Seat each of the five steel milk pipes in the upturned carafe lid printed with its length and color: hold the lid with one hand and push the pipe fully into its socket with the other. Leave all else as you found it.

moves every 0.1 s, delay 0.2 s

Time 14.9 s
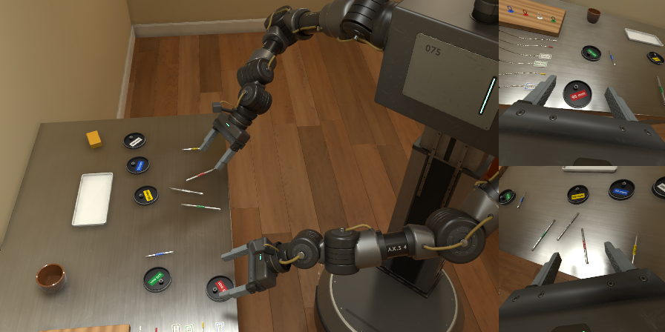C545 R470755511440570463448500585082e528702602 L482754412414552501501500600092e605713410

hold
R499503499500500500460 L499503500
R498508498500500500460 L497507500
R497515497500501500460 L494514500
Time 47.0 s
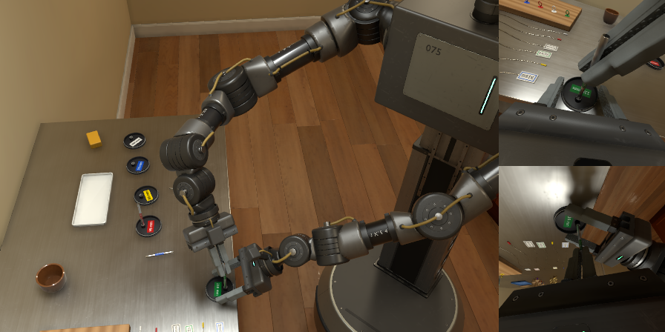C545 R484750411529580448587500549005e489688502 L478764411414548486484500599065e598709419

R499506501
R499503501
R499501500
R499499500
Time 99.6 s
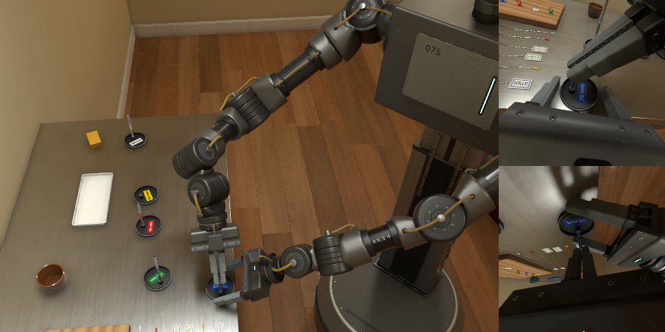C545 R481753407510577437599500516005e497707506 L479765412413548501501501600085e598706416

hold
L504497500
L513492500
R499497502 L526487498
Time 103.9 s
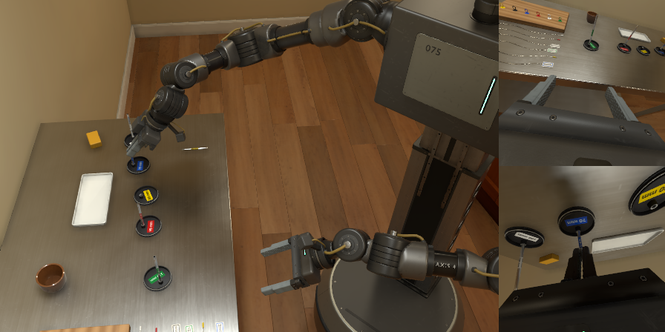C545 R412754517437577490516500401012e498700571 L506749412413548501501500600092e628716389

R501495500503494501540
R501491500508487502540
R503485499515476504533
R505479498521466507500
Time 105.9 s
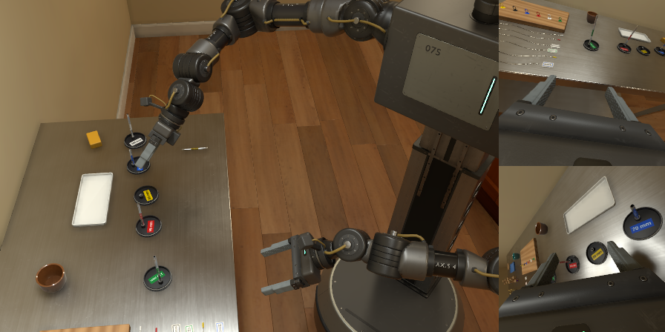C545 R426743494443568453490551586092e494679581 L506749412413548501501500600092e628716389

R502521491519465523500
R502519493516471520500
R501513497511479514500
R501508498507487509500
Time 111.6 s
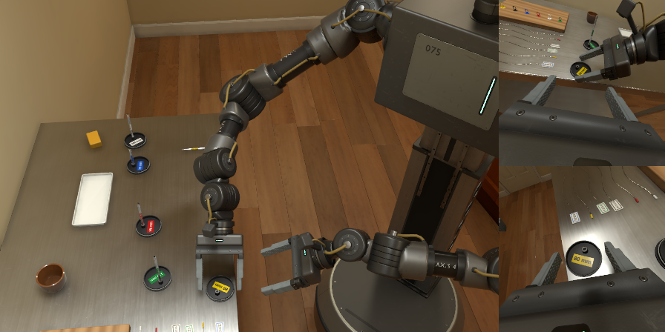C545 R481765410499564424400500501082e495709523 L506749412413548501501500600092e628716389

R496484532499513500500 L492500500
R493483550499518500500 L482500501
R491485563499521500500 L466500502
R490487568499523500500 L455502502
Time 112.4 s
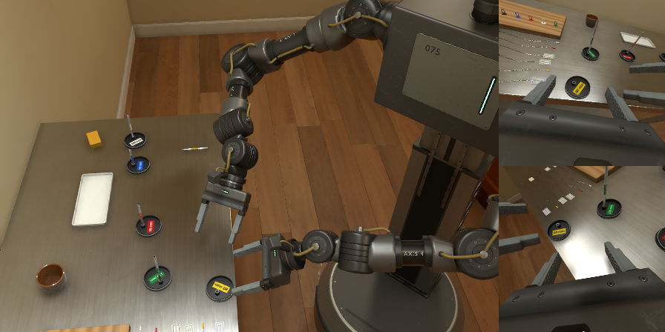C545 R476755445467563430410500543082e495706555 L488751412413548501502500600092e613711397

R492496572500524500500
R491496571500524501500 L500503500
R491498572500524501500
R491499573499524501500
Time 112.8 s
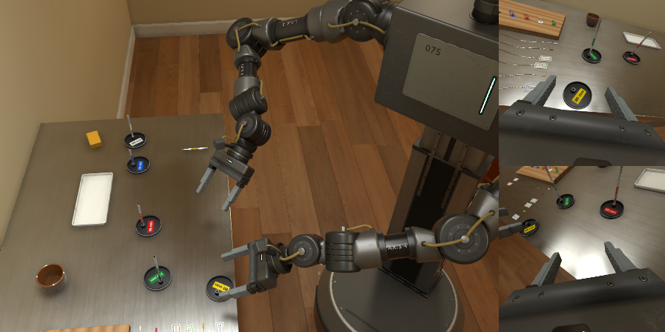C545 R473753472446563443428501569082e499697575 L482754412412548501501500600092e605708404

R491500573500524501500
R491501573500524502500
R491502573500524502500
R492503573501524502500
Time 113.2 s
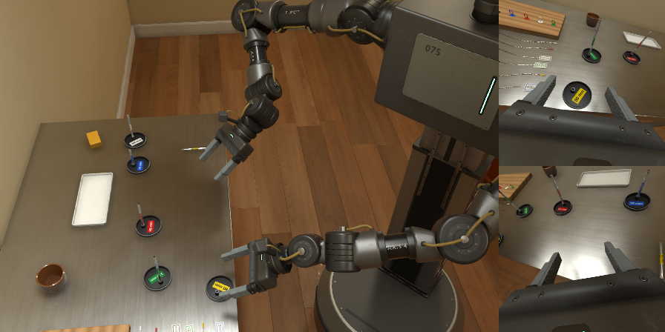C545 R470752501431562463453501588082e503687588 L482754412413548501501500600092e605708404

R492505565501521501500
R493507555501518501500
R493508538501513502500
R495508523501509501500
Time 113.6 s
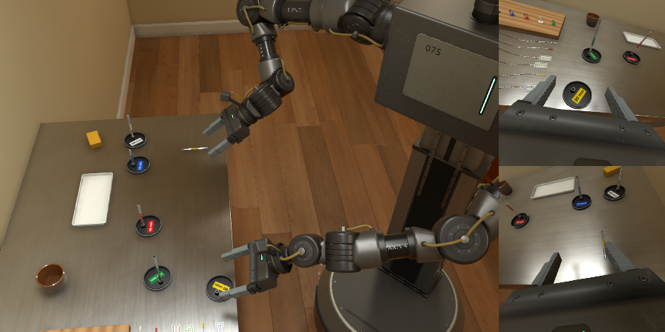C545 R468753527422561484480501598082e506683594 L483754412413548501501500600092e605708404

R497505511500505501500
hold
hold
hold
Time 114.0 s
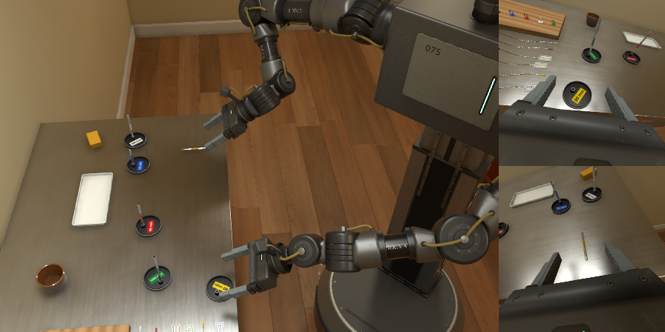C545 R466756535421560492491501600082e508684596 L482754412413548501501500600092e605708404

R498504500501500500460 L498503500
R496508500500500500460 L497507500
R494514501500500500460 L494514500
R493518501 L493518499
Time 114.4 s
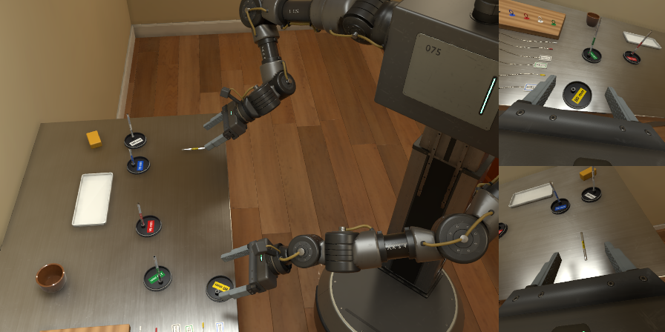C545 R466756535420560493491500600082e508685596 L482755412412548501501500600092e605708405

R494519500500500500460 L493518499
R495517500 L494515499
R497511500 L497511500
R498507500 L498507500
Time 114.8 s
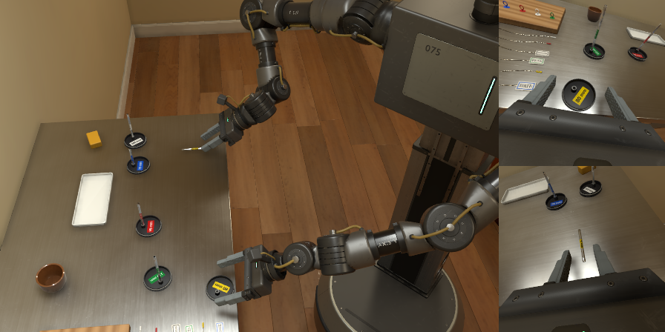C545 R463763535420560493491500600041e509687595 L479762412412548501501500600092e601707411

hold
hold
hold
hold
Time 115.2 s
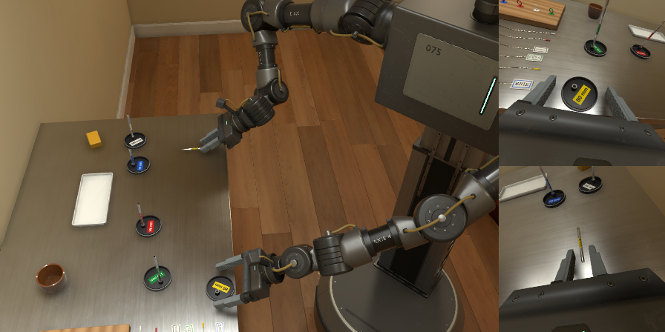C545 R462766536420560493491500600027e509688595 L479764412412548501501500600092e598706416

R500501500500501499473 L500500500500500500467
hold
R500501500500500500500
hold
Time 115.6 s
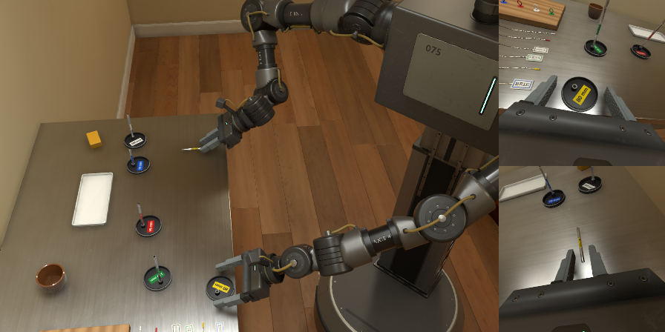C545 R462766536420560494492500600026e509688595 L479764412412548501501500600081e598706416

hold
R500501499
L500501500500500500491
hold
hold
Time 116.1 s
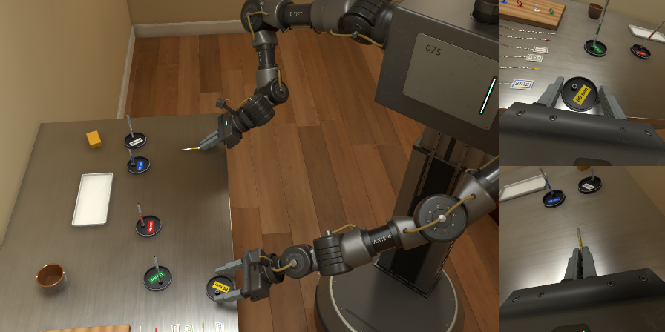C545 R462766536420560493492500600005e509688595 L479764412412548501501500600066e598706416

hold
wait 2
R500495496
R501487489498500499500
R502479474491502497500
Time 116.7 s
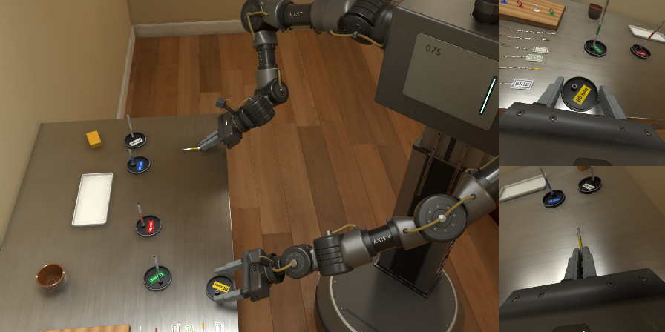C545 R462766536420560493492500600005e509689595 L479764412412548501501500600065e598706416

R504476459482504495500 L500502499
R505477448473505492500
R506481446469506489500
R507484445468507485500 L500502499500500499500
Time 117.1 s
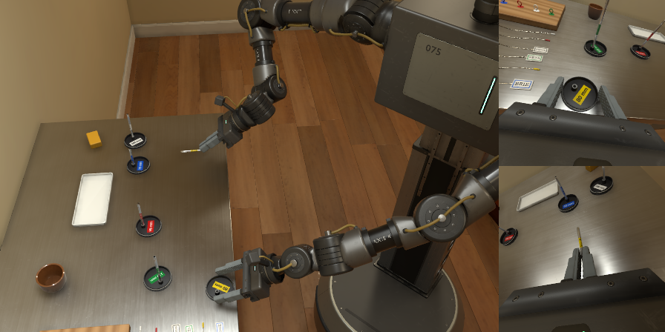C545 R463758524423562486496516599005e507686594 L479764412412548501501500600065e598706416

R508486445468508482500
R509487444470508479500
R509488441470509476500
R509488439472510473500
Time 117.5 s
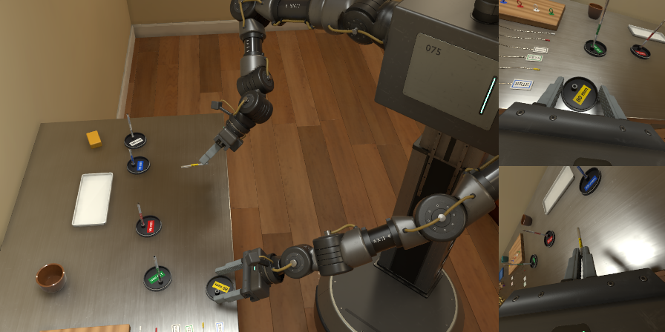C545 R466752503432565466512555583005e502680590 L479764412412548501501500600065e597706416

R510490439474511471500
R510490437477512469500
R510491437480513468500 L500502500
R510491437483514467500
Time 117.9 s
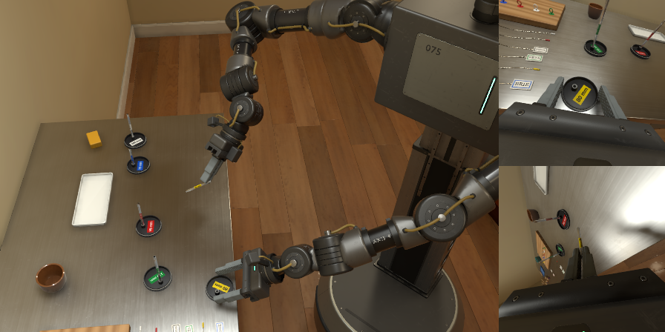C545 R469747479451570449545571554005e498687582 L479764412412548501501500600065e597706416

R510492438487514467500
R510493438490515467500
R510495440493515467500
R510496439495516466500
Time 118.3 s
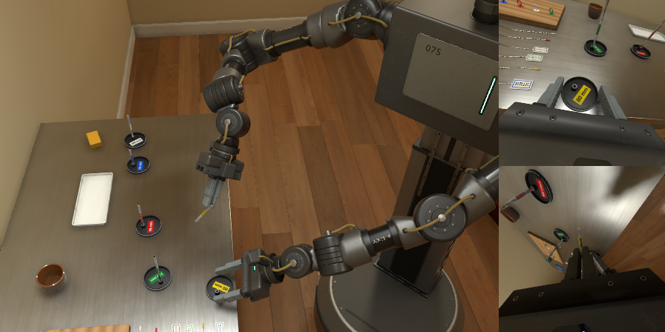C545 R473744454472575440581552528005e493699561 L479764412413548501501500600065e597706416

R510497439498516466500
R510499441500514472500e498496432
R509502445501510482500e501493440
R506504453501505491500e504495451
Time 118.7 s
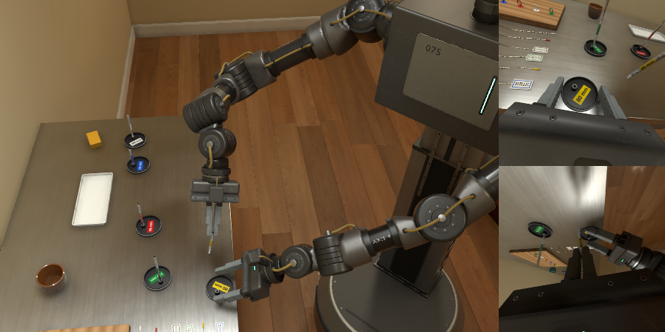C545 R477742430495579439599511506005e490703534 L479764412413548501501500600065e598706416

R504507463501502497500
R502510474
R501510485
R500508494
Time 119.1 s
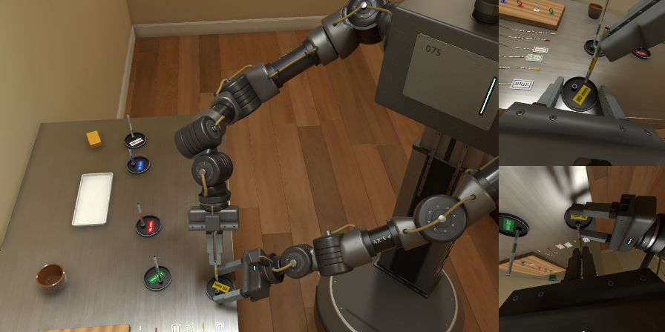C545 R479744413501580441600498499005e492701513 L479764412412548501501500600065e598706416

hold
R499502500
hold
hold
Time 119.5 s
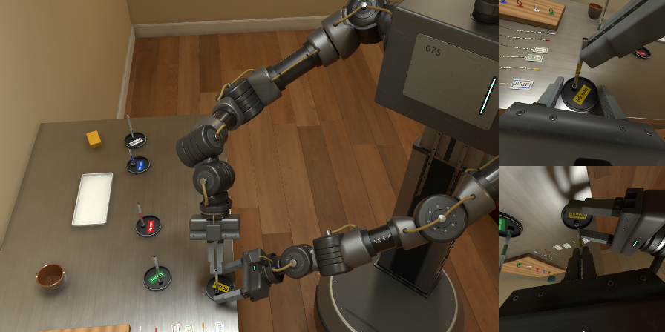C545 R480747410501580441600499499005e493702509 L479764412412548501501500600065e598706416

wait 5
R499503501
R499505501
R499506501
R500505500
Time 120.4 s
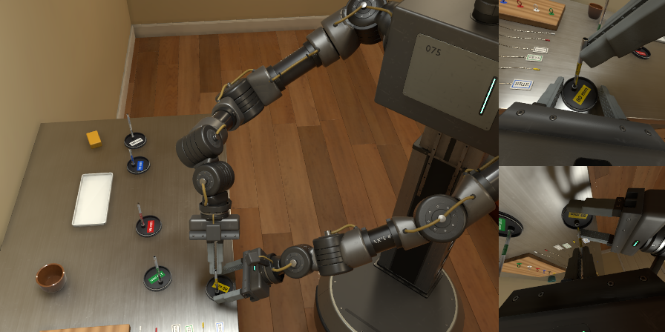C545 R479747410501580441600499499005e493702509 L479764412412548501501500600065e598706416

R500504500
R500504500
R499505500
R499505500
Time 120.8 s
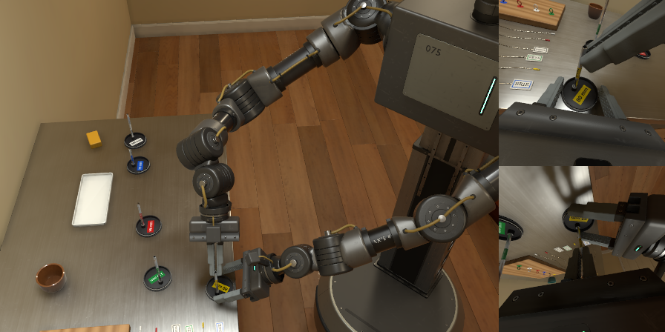C545 R479749410501580441600499499005e493703510 L479764412412548501501500600065e598706416

hold
R500501500
hold
hold
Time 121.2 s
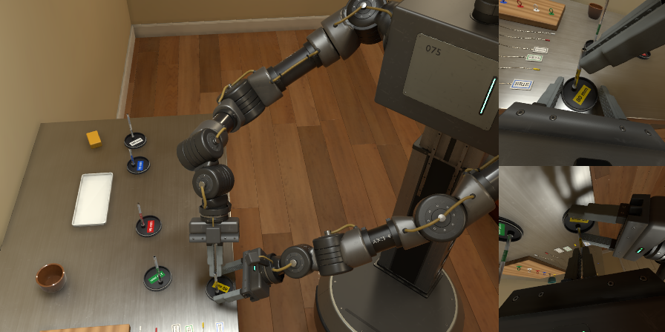C545 R479750410500580440600499499005e494703510 L479764412412548501501500600065e597706416

R500501500500500500510
hold
hold
hold
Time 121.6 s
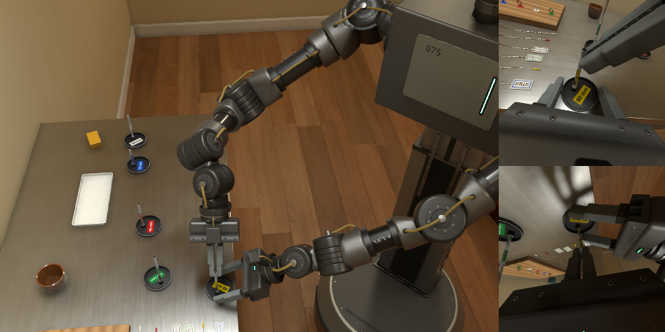C545 R479750410500580440600499499010e494703510 L479764412412548501501500600065e598706416

R500500499
R500499496
R500499494500500501500
R499499494
R500500495500500501500
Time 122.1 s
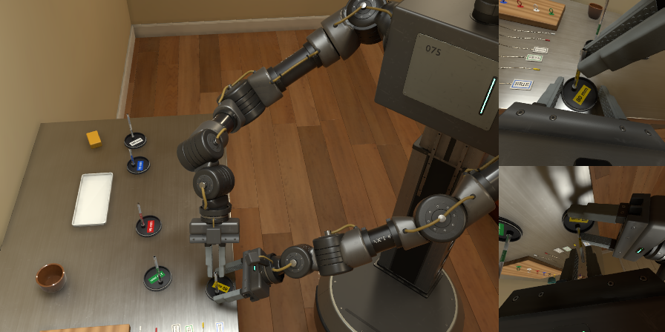C545 R479750410500580440600499499015e494703510 L479764412412548501501500600065e598706416

hold
hold
hold
R500500500500500500485
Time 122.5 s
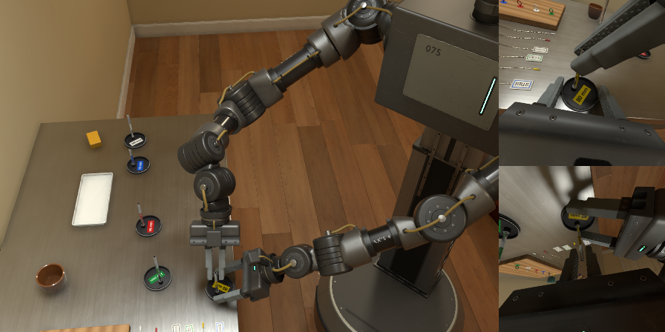C545 R479750408499580440600500499015e494703508 L479764412412548501501500600065e598706416

hold
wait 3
R500502500
R500504500
R500507500
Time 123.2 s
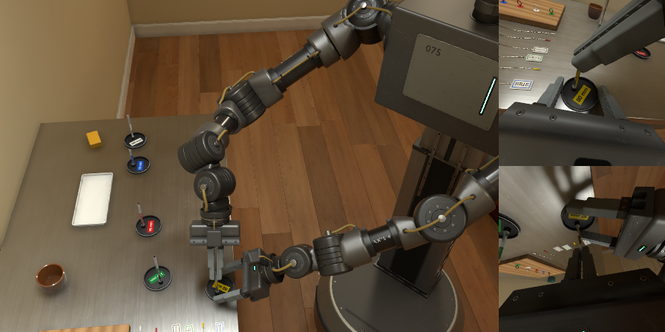C545 R479750408499580440600500499005e494703508 L479764412412548501501500600065e598706416

R500509500
R500510500
R500512500
R500512500
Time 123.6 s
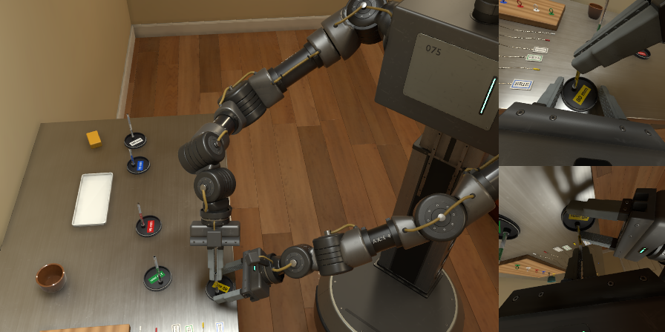C545 R479751408499580440600500499005e494704508 L479764412412548501501500600065e597706416

hold
R500505501
R500502501
R500500501
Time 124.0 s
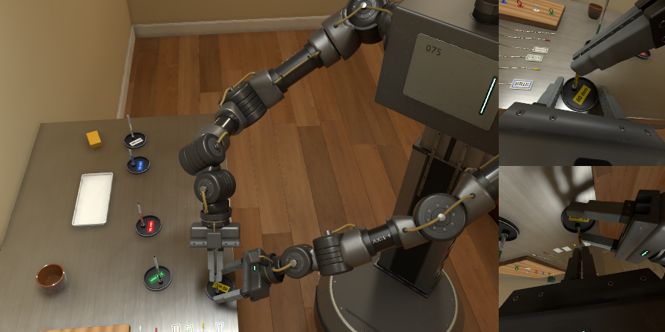C545 R479752408499579439600500499005e495704509 L479764412412548501501500600065e597706416

R500499501
R500498500 L500502499
hold
hold
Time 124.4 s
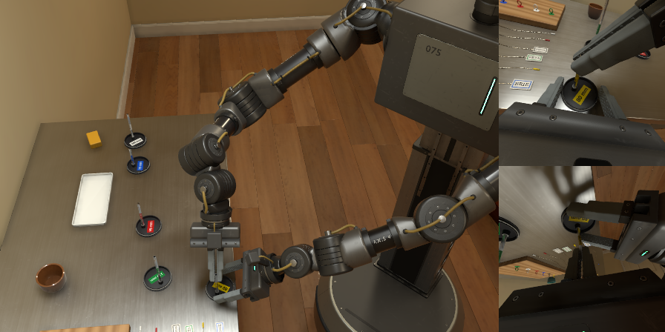C545 R479752408499580440600500499005e495704508 L479764412412548501501500600065e598706416

L500502499500500499527
hold
hold
hold
R500500501
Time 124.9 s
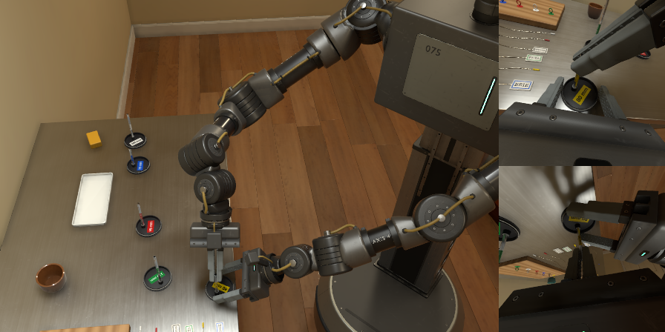C545 R479752408499580440600500499005e495704508 L478764412413549501502500600066e597706416

hold
R500499501 L502499500
R499492502 L509495500
R496485506500501500500 L519490500
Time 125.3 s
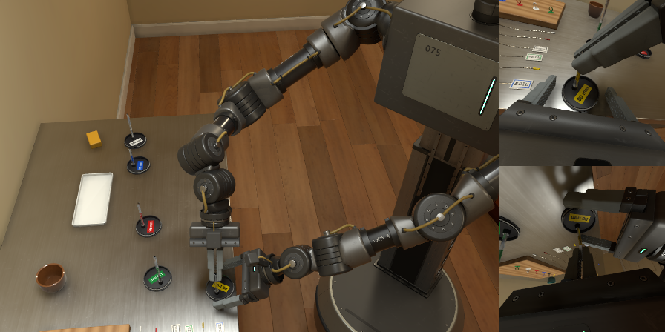C545 R479751408499580440600500499005e494704508 L478765412413549501502500600092e597706416

R488479516500504500500 L532483499
R481477526500507500500 L541478499
R474478536500510500500 L545476500e549517461
R467482545500514500500 L544475501e545513468
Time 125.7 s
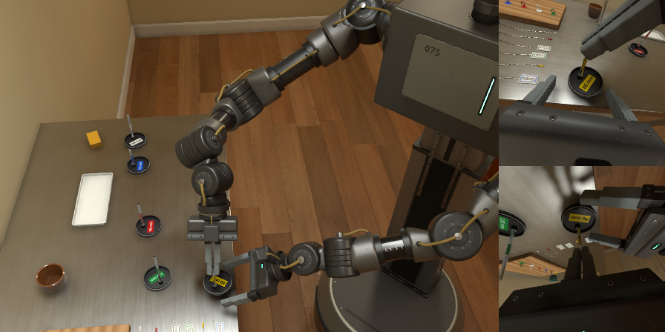C545 R477746411498580440600500497005e493702510 L485761412413549501501501600092e607711405

R460487552500518500500 L538478501e538508474
R458491555500520500500 L527484500e525502482
R458495556500520500500 L516491500
R458498555500520500500
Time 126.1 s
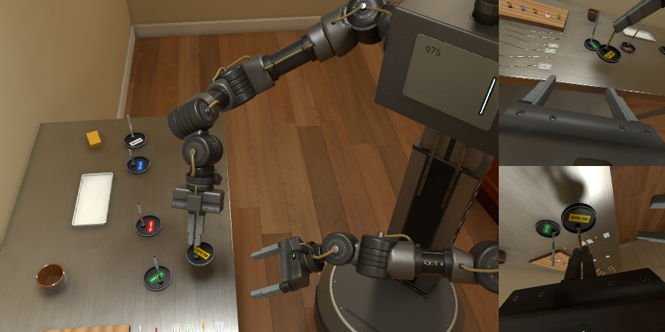C545 R465739427487580441598500479005e489699524 L502752412413549501501501600092e624716391

R458501556500520500500
R459504556500520500500
R460506556500519500500 L500500500
R460509555500519500500
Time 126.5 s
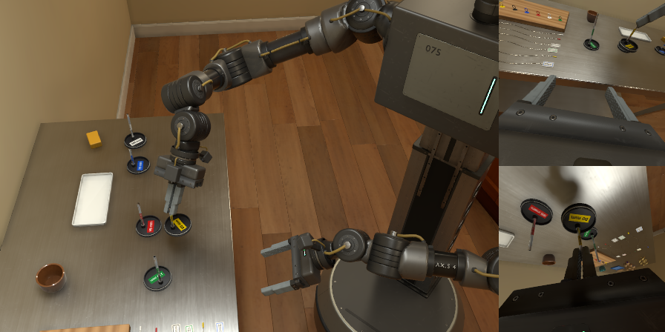C545 R448738449472580447588500453005e488697542 L506750412413549501501500600092e628716389

R461512553501519500500
R465516549501518500500
R470519542500515501500
R477522532500511501500
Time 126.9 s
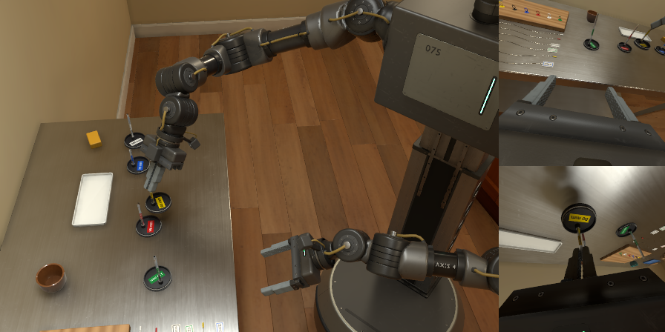C545 R433741471460580456573500432005e489694555 L506750412413549501502500600092e628716389

R486520520500506500500
R493515510500503500500
R498511504
hold
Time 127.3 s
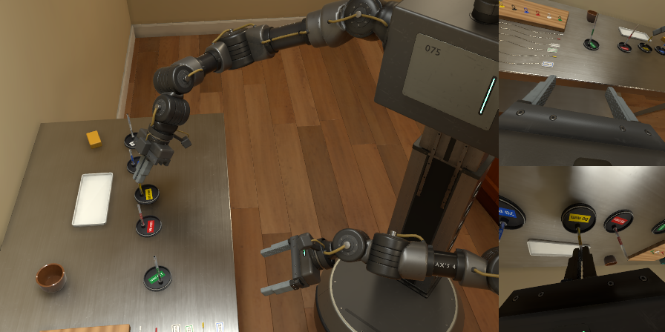C545 R423749485453580463561500421005e491695561 L506750412413549501502500600092e628716389

hold
hold
hold
R501500500500500500540
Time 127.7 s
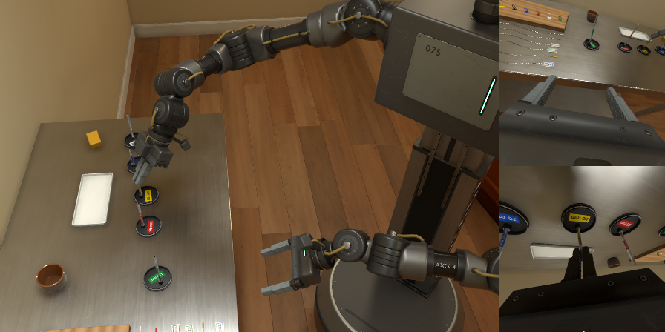C545 R422752486452580464561500420005e492696562 L506750412413549501502500600092e628716389

R501501501500500500540
R501501501500500500540
R502500502500500500540
R506494504500500500540
R511488508500500500530
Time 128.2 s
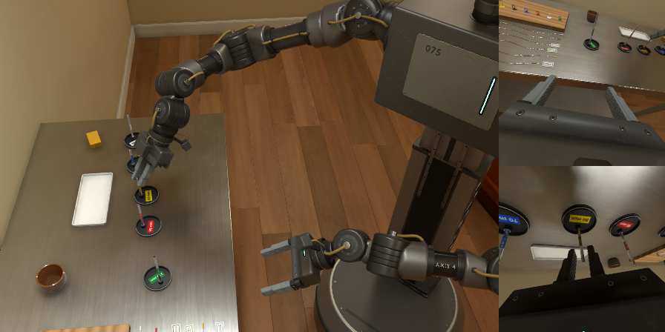C545 R423752486452580464561500420029e492696562 L506750412413549501502500600092e628716389

R520475515
R526465520
R526460520e500466529
R521464516
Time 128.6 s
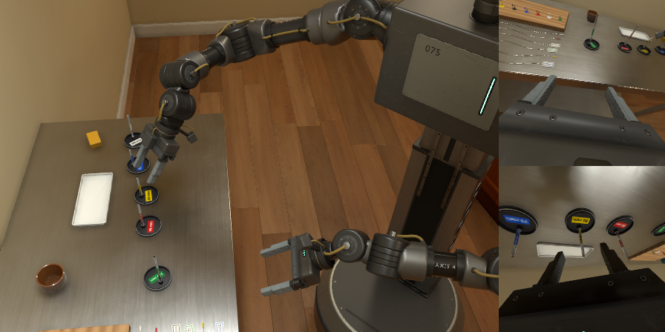C545 R428746490452580464560500420066e493693567 L506750411413549501502500600092e628716389

R514473511
R509483506
R504492502
hold
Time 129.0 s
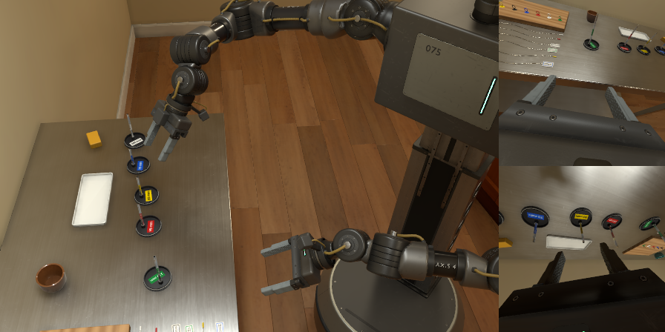C545 R436733496452580464560500420066e493681577 L506750412413549501502500600092e628716389

hold
hold
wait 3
R501499500
hold
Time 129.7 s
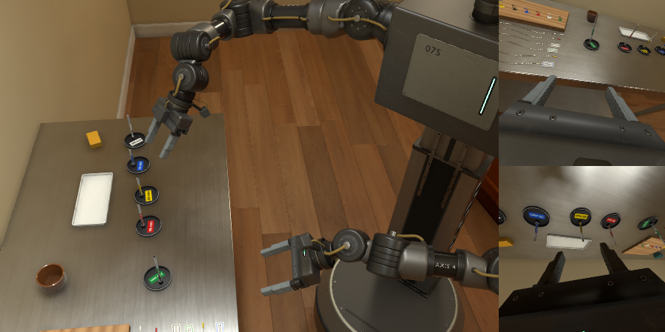C545 R436732496453580464561500420066e493679578 L506750412413549501502500600092e628716389

hold
hold
hold
hold
hold
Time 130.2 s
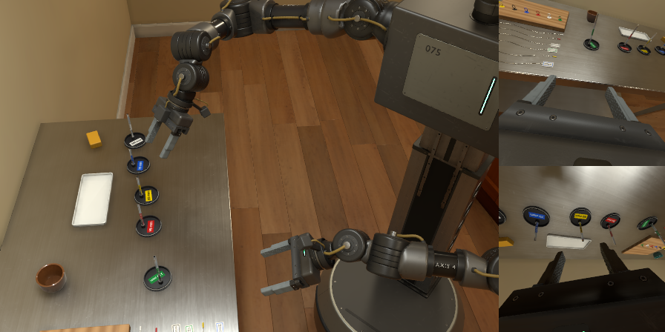C545 R436731496453580464561500420066e493679578 L506750412413549501502500600092e628716389

hold
hold
hold
hold
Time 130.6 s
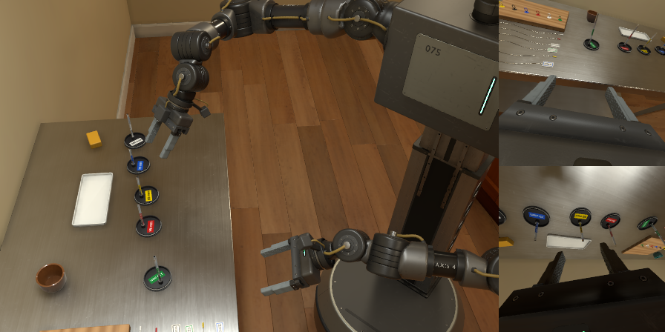C545 R436731496453580464561500420066e493679578 L506750412413549501502500600092e628716389

done
